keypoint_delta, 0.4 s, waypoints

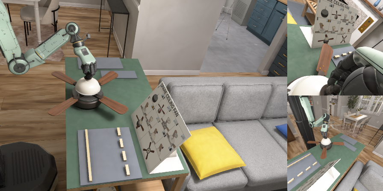R -194 803 1200, 0 100 0, 72 0 -69, 18, tips 19 36 148, 31 72 150, 8 73 150, -13 52 68. Base. Camera 1014, 10 60 79, 99 -16 0

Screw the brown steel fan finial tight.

R500499501495500501505501498t500499500i500501500m500501500r500499500 B500500500
